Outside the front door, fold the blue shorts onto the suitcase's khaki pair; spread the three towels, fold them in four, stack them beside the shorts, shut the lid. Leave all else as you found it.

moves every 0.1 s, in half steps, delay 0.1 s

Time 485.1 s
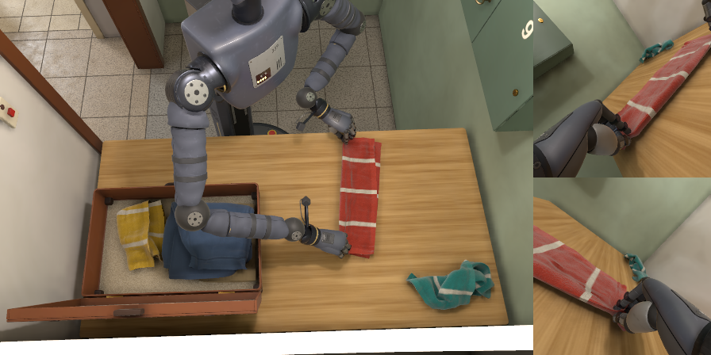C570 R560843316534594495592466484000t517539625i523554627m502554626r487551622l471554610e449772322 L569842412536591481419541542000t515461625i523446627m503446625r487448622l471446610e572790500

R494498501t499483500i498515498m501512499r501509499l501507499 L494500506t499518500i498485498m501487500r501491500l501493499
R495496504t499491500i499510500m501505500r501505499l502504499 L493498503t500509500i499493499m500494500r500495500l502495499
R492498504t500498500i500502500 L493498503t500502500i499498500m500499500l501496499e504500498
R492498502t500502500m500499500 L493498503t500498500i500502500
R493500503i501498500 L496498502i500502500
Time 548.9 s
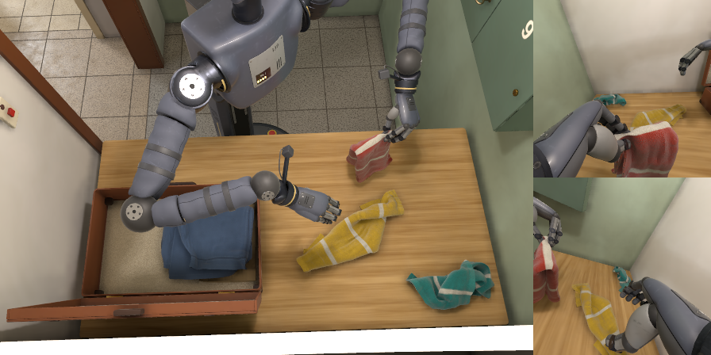C570 R537776331526595515591481463070t515504624i521589625m504589625r487590622l473588609e423741314 L588781384463586466453514587003t513467624i521450626m502447628r487456620l472451609e608733500

R491496499502504504500 L451492465499482502500
R494498501502504504500 L451494465499482502500
R496498502503502502500 L451494465499482502500
R496498502503502502500 L450494466499482502500m503519489
R496498502502502504500e502490497 L450494466499482502500
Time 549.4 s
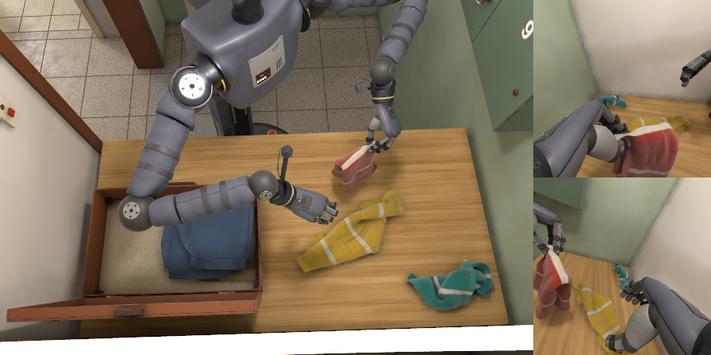C570 R535775331524596517591484461070t515504624i521589625m504589625r487590622l473588609e422740314 L575779374468586459439514578003t512466624i521450626m502447628r487456621l472451609e612741485

R497500505502502504500 L449496465497484501500
R497500505502502504500 L449496465497484501500e497528411
R497500505502502504500 L449496465499484502500
L450494466499484502500
R498500503502502501500 L460498473499486502500
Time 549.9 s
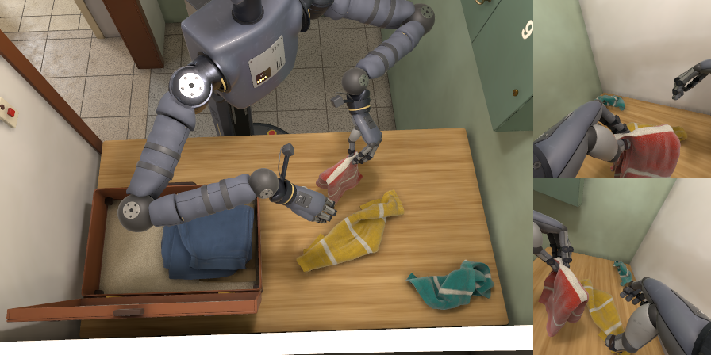C570 R534775332521596518590488458070t515504624i521589625m504589625r487590622l473588609e423738314 L562777364473584453427514567003t512466624i521450626m504446628r487456621l472451609e612749462

R498498503502502501500 L472498481500490500500
L486498493
L496498499
hold
hold
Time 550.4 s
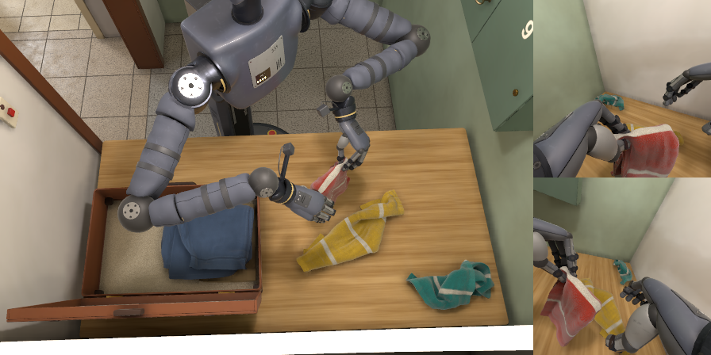C570 R533775332520596519590489457070t515504624i521589625m504589625r487590622l473588609e423738313 L555777360477584451423514562003t512466624i521450626m504446628r487456621l472451609e609753450

hold
hold
L500500500
hold
hold
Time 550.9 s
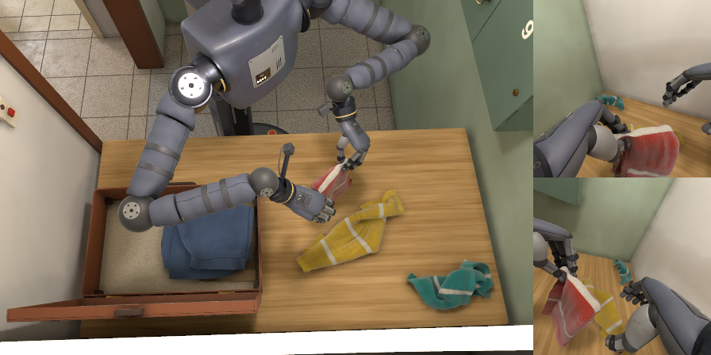C570 R533775332520596519590489457070t515504624i521589625m504589625r487590622l473588609e423738313 L556777360476584452423514562003t512466624i521450626m504446628r487456621l472451609e609753450

hold
hold
hold
hold
hold
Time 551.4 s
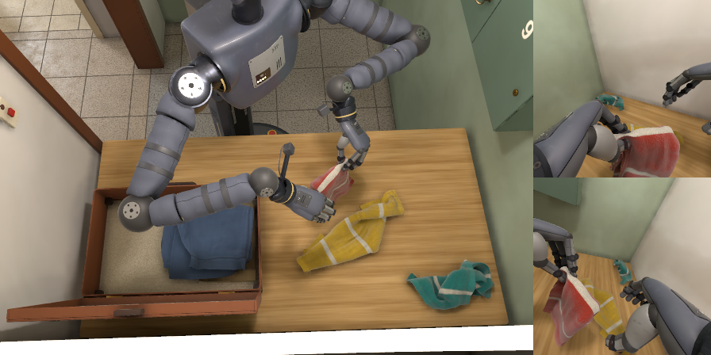C570 R533775332520596519590489457070t515504624i521589625m504589625r487590622l473588609e423738313 L556777360476584452423514562003t512466624i521450626m504446628r487456621l472451609e609753450

hold
R503502507
R507504514
R513506523501502498500
R516508530503502499500
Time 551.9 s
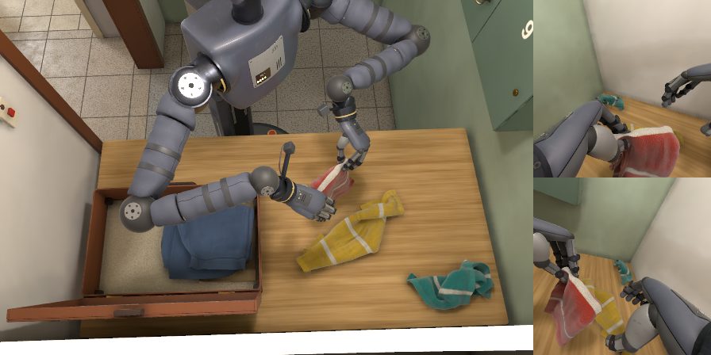C570 R534775333520596519590489457070t515504624i521589625m504589625r487590622l473588609e424739313 L555777360476584452423514562003t512466624i521450626m504446628r487456621l472451609e609753450

R516510530
R516510530500502500500
R514510526501502498500
R512512522
R510514517
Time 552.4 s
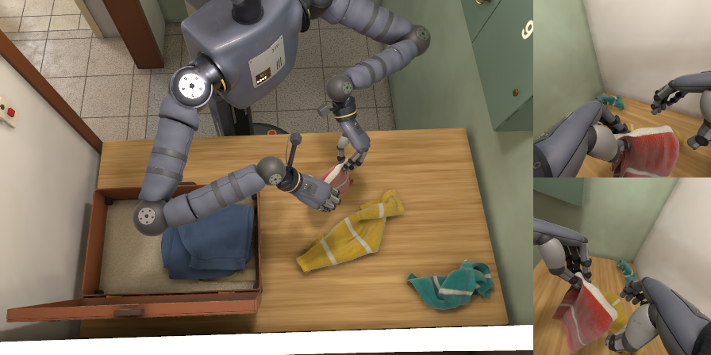C570 R538778341521596520589489456070t515504624i521589625m504589625r487590622l473588609e431743312 L556777360476584452423514562003t512466624i521450626m504446628r487456621l472451609e609753450

R508516513
R508516510
R506516509
R506514506
R504510505
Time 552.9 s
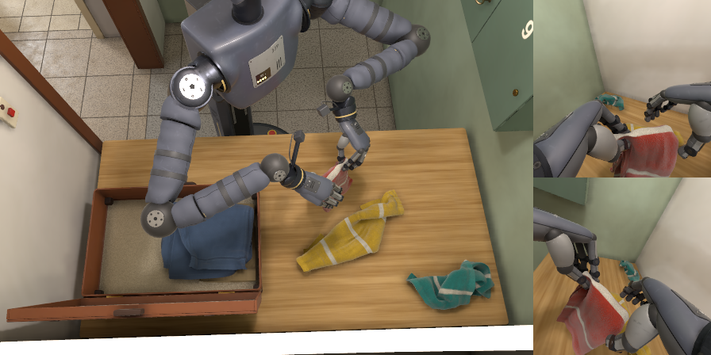C570 R541782344522596520589489456070t515504624i521589625m504589625r487590622l473588609e434747312 L556777360476584452423514562003t512466624i521450626m504446628r487456621l472451609e609753450

hold
hold
hold
Rt500506500i500495500m500495500r500495500l499498500
Rl499498500
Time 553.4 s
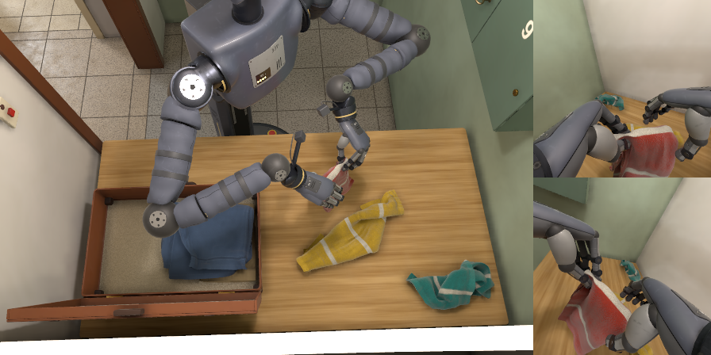C570 R541783345522596520589489456070t515504624i521589625m504589625r487590622l473588609e435748312 L556777360476584452423514562003t512466624i521450626m504446628r487456621l472451609e609753450

Rt500506500m500495500l499499499
Rt500505500i500495500m500495500r500495500l499502499
Rt500505500i500495500m500495500r500495500l499503498
Rt500504500i500495500m500495500r500495500l499504498
Rt500504500i500495500m500495500r500495500l499508498
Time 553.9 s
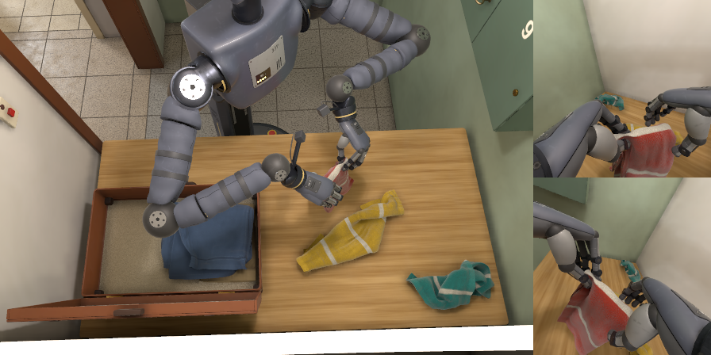C570 R541783345522596520589489456054t515512624i521581625m504582625r487582622l473582611e435748312 L556777360476584452423514562003t512466624i521450626m504446628r487456621l472451609e609753450

Rt500504500i500495500m500495500r500495500
Rt500504500i500495500m500495500r500495500
Rt500504500i500495500m500495500r500495500
Rt500504500i500495500m500495500r500495500
Rt500504500i500495500m500495500r500494500
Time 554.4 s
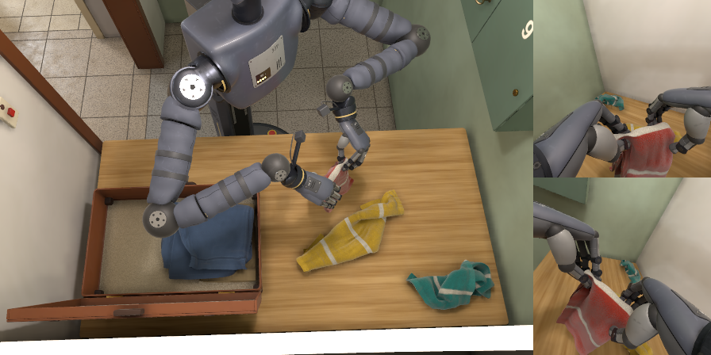C570 R541783345522596520589489456041t515518624i521574625m504574625r487575622l472590609e435748312 L556777360476584452423514562003t512466624i521450626m504446628r487456621l472451609e609753450

Ri500495500m500495500r500494500
Rt500503500i500495500m500495500r500494500
Rt500503500i500494500m500495500r500494500
Rt500504500i500494500m500495500r500494500
Rt500504500i500494500m500495500r500494500
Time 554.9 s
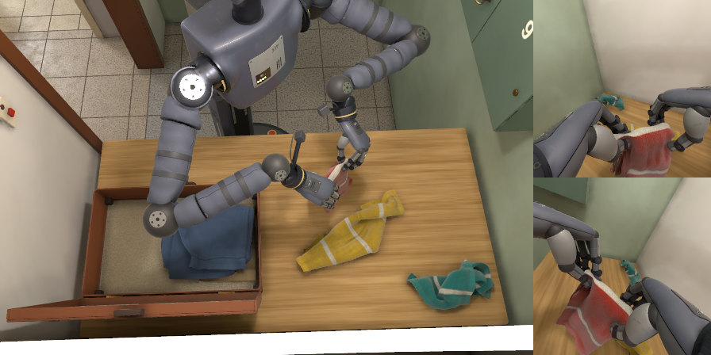C570 R541783345522596520589489456029t515522624i521566626m504566625r487566622l472590609e435748312 L556777360476584452423514562003t512466624i521450626m504446628r487456621l472451609e609753450

Rt500504500i500494500m500495500r500494500
Rt500504500i500494500m500495500r500494500
Rt500504500i500494500m500495500r500494500
Rt500504500i500494500m500495500r500494500
Rt500505500i500493500m500495500r500494500
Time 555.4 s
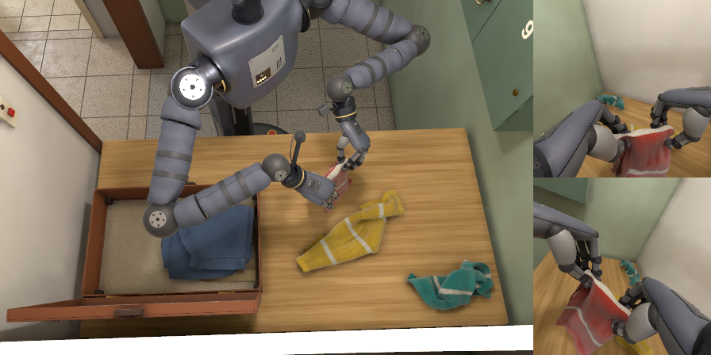C570 R541783345522596520589489456015t515528624i521557626m504559625r487557622l472590609e435748312 L556777360476584452423514562003t512466624i521450626m504446628r487456621l472451609e609753450

Rt500505500i500492499m500494500r500494499
Rt500506500i500492498m500494500r500494499
Rt500508499m500494499
Rt500504499i500497499m500493499
Rt501521494i499488496m500494497
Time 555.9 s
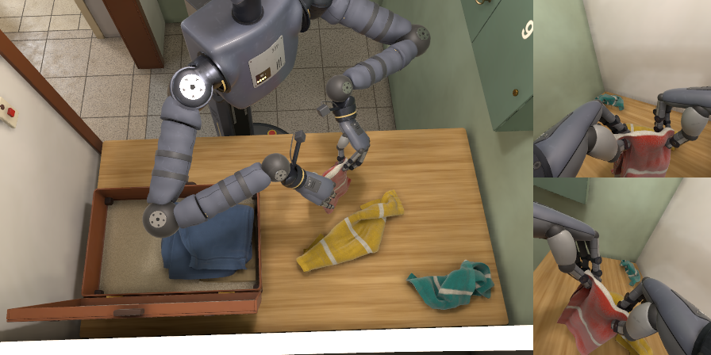C570 R541783345522596520589489456009t515528626i521552626m504552626r487548621l472590609e435748312 L555777360476584452423514562003t512466624i521450626m504446628r487456621l472451609e609754450

Rt504537484i497479490m501490494l501499500
Rt506550473i496473485m501487491l501498501
hold
Rt506547474l500498501
hold
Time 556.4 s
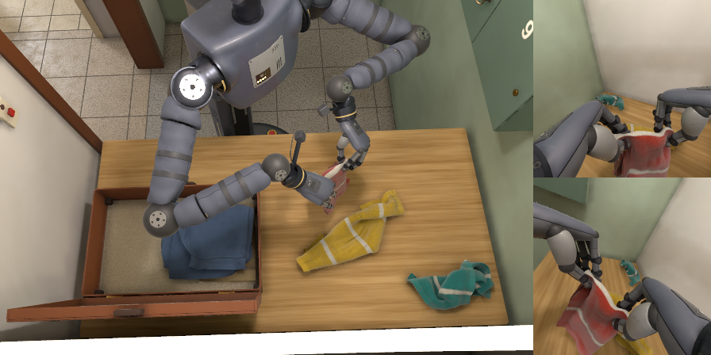C570 R541783345522596520589489456004t516531625i522550626m506551626r487547621l473589609e435748312 L555777360476584452423514562003t512466624i521450626m504446628r487456621l472451609e609754450

Rm498486492l500499500
hold
Rl500501500
hold
hold
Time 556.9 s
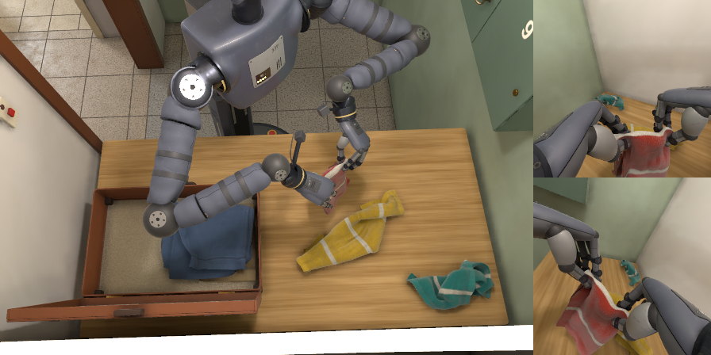C570 R541783345522596520589489456004t516532625i522551626m507551626r488546621l472585610e435748312 L555777360476584452423514562003t512466624i521450626m504446628r487456621l472451609e609754450

hold
hold
hold
hold
hold
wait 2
